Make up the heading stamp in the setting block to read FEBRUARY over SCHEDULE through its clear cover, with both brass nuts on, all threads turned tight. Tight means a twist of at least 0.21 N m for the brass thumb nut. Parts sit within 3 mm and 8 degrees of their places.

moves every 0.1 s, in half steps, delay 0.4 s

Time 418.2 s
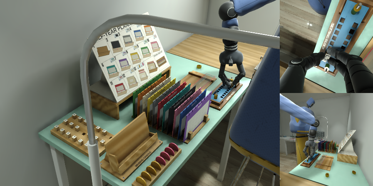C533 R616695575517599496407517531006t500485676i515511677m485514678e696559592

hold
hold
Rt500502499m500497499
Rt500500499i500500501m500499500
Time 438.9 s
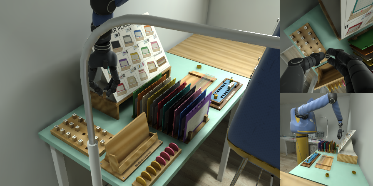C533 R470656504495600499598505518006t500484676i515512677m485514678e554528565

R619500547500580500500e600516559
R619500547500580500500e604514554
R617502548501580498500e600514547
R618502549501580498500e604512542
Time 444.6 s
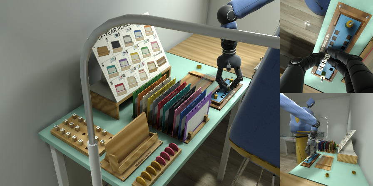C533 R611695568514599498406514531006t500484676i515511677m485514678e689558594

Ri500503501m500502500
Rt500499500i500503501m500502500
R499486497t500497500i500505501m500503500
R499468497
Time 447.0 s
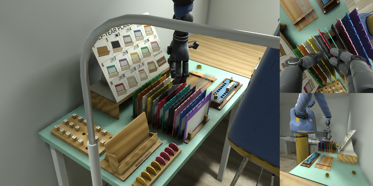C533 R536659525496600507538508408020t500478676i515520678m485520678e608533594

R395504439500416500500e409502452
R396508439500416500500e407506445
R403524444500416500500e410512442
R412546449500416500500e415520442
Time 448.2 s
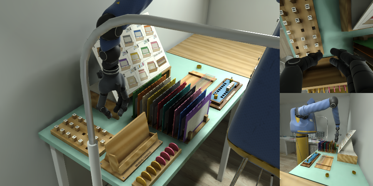C533 R471682488500600499568501573020t500478676i515520678m485520678e539540552

R496518499501484503500
hold
hold
hold
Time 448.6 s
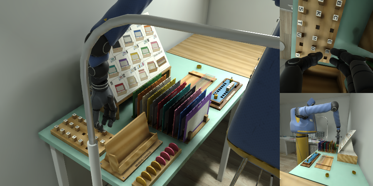C533 R464691484500600499545501589020t500478676i515520678m485520678e533544545

R501508496
R501518496
R499522497
R499518497t500503500i500496500m500496500
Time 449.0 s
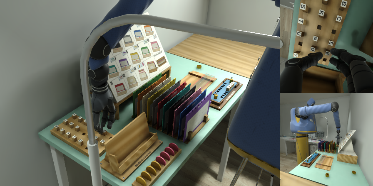C533 R464692485499600500540501592020t500478676i515520678m485520678e532545544

R501510498t500504500i500495500m500495500
Ri500495500m500495500
R501500498t500504500i500495500m500495500
R501498498t500499500i500499500m500499500
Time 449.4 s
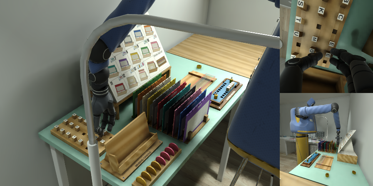C533 R464697484499600500540501592019t500478676i515520678m485520678e531548544

R501486498t500503499i500497499m500497499
R501470498500502500500t500504499i500497499m500497499
R504458499500512500500m500496499e508476507
R512450502500526500500e515476516
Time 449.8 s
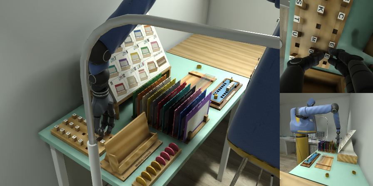C533 R464698484499600500540501592010t500483676i515515678m485515678e531549544

R535440515498548499500t500503499i500498499m500495498e538478543
R559432530498564499500
R571426538497574501500
R577422540497580501500
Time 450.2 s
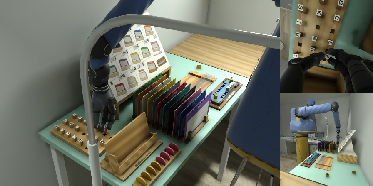C533 R465691485499600500546501589007t500484676i515512677m485514678e532545545

R579418541498582499500i500499500
R579420539498582499500e585468565
R579426539498580499500e587466559
R583434541498580499500e589474555
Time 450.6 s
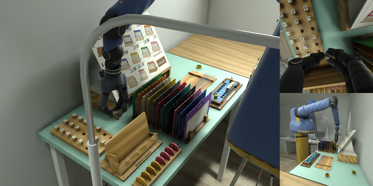C533 R480673493496600499588504548006t500484676i515512677m485514678e550537563

R591460548500582500500e592492557
R602486554500582500500e594506553
R604498554500580500500e598512552
R604498554500582500500e600508547
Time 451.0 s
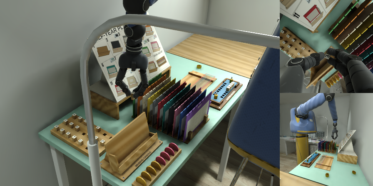C533 R496659502494600499600506495006t500484676i515512677m485514678e565531574

R604500552501580498500
R604500552503580499500
R604500552503582499500e603508533
R603498552503580499500e603504526
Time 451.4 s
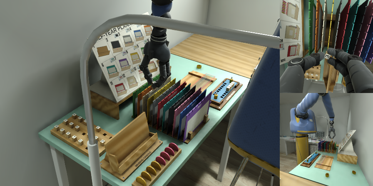C533 R518655514493600502577507437006t500484676i515512677m485514678e587531586

R603500552503580497500e608506526
R604502554503582497500e608500518
R602508554503582497500e603480509
R597518550503580497500e601492509
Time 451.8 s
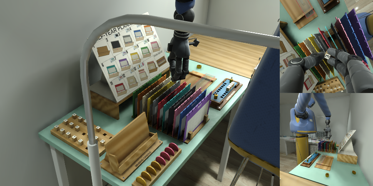C533 R541656527494600507525508404006t500484676i515512677m485514678e609532595

R591530548503580497500e601522509
R591544548503580497500e602540507
R589552549503580497500e603546503
R587556546501580496500e601550496
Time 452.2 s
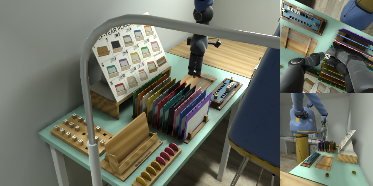C533 R567658541501600510457509410006t500484676i515512677m485514678e638531599

R584558545501580496500e607550492
R584558543503578497500e605550487
R576552538503570497500e602554483
R562544533501560496500
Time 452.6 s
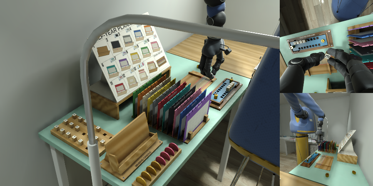C533 R585668551507599508416510446006t500484676i515512677m485514678e655537600

R544542524501550496500
R529540515501542498500
R515532505501530498500
R506522500502520501500
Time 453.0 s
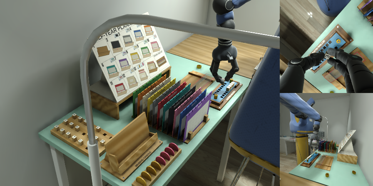C533 R604683562513599501401513506006t500484676i515512677m485514678e682551596

R501510498502510501500
hold
hold
R497502497499498497500
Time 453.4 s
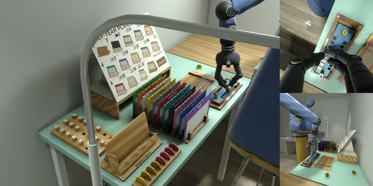C533 R608690564515599498405515529006t500484676i515512677m485514678e686554595

R494508498496498494500
R496510499498498495500
R499506497
R501504498
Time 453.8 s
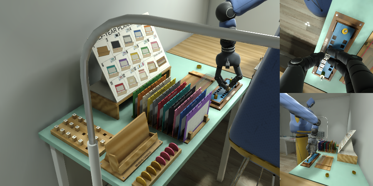C533 R609691564515599498406514531006t500484676i515512677m485514678e686555595

R501504496
R501506496
R499506497e496500501
R499502497
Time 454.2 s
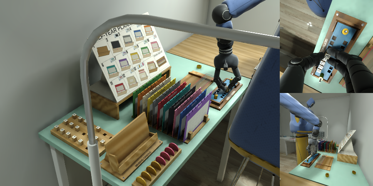C533 R608694565517598497406518530006t500484676i515512677m485514678e681556596

hold
hold
Rt500502499i500499500m500498499
Rt500500499i500499500m500499500
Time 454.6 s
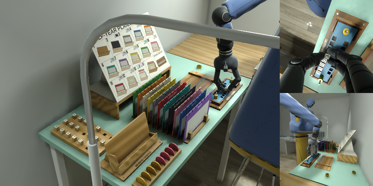C533 R608695565517598497406518530006t500484676i515512677m485514678e680556597

Rt500498500i500502500m500502500
Rt500497500i500503500m500503500
Rt500497500i500504500m500503500
hold
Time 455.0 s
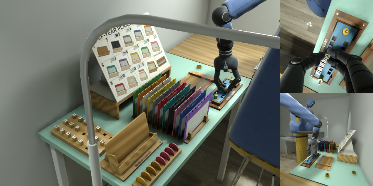C533 R608695565517598497406517530006t500484676i515512677m485514678e680556597

Ri500504500m500502500
Rt500499501m500502500
R501486498t500498501i500505501m500503500
R501468498
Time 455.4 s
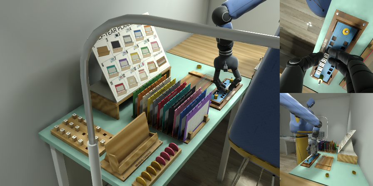C533 R608695565517598497406518530012t500481676i515514677m485517678e680556597

R487454489500488500500m500502500
R462444476500468500500
R436434464501448503500e427466514
R418428456499434502500e403454516
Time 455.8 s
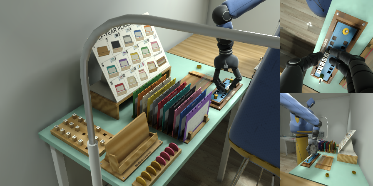C533 R608693565517598497406517530017t500479677i515519678m485519678e681556597

R409424450499424502500e395452513
R408422448499422502500e395450507
R408428448499422502500e397450501
R403438446497420503500e392454493
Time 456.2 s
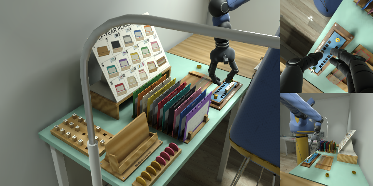C533 R598681559516599502401516501019t500479677i515520678m485520678e673550598

R397456444497422503500e393466491
R392472440497422503500e388478487
R390486439497422501500e390490486
R388494440497422501500e392494480
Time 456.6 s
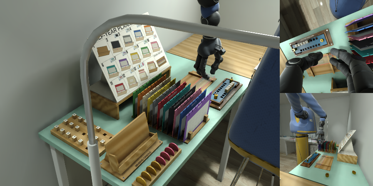C533 R577665548510599510418514444019t500479677i515520678m485520678e647538600

R388496440496424501500e400500477
R389496441495424502500e413504475
R389496441497422503500e415504471
R389496441497424501500e415504470
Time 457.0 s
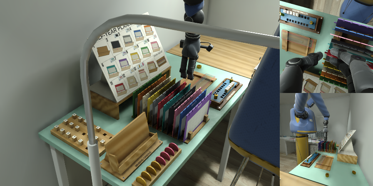C533 R549659534502599512473512405020t500479677i515520678m485520678e612530595

R388496440496424501500e420504467
R388498440496422501500e424500464
R387496442497422501500
R385496442498424499500
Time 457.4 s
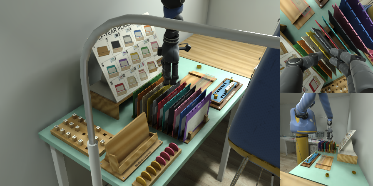C533 R527659523497599510524510404020t500479677i515520678m485520678e595530590

R385498448498424499500e422500451
R381498459498422499500e424496445
R377500471498422499500e427494442
R376506479498422499500e427498438
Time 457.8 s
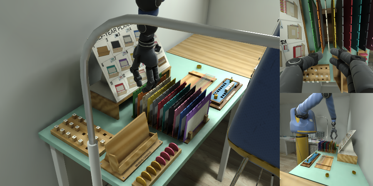C533 R501659509494600505575508434020t500479677i515520678m485520678e574529579

R379522486500420500500e424508432
R385546488502420501500e419522424
R393566489502422501500e420532420
R400576489502422501500
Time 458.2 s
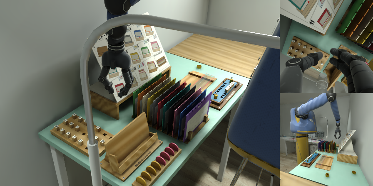C533 R474659501496600500599504488020t500479677i515520678m485520678e555528566

R410576491502428501500
R420570492503434503500e441558428
R430558494503442503500e457576448
R446548496503454503500e470584466
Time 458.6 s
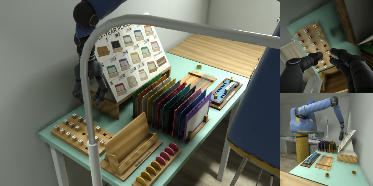C533 R449671498499600498588502548020t500479677i515520678m485520678e537531548

R464540500503466503500e480572474
R485532501501476503500e490548486
R497522501501486503500e496534494
Re501516498
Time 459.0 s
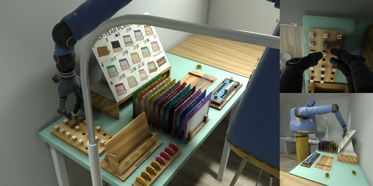C533 R432686496500600499555501584020t500479677i515520678m485520678e523543531

R502500501502500501500
hold
hold
hold
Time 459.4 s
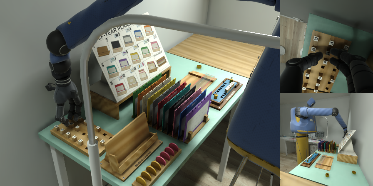C533 R428692496499600499540501592020t500479677i515520678m485520678e520554527

hold
R503500499
hold
hold
